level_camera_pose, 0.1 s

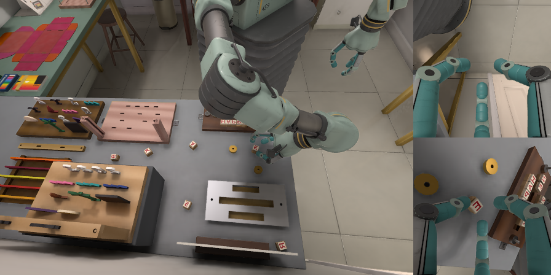R 137 590 295, -55 79 28, 4 -31 95, 38, tips 0 -27 147, 23 14 147, -23 14 147. L 470 531 579, 0 100 0, 90 0 43, 39, tips 0 27 147, 24 -13 147, -23 -14 147. Base. Camera 640, -6 87 49, 100 7 0
R534647324445579528504469595038t500500500i500500500m500500500 L617633395500600500590500543039t500500500i500500500m500500500 B500500500

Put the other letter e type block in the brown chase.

R533650325445579527503469595038m501500500 L617633395500600500590500543038
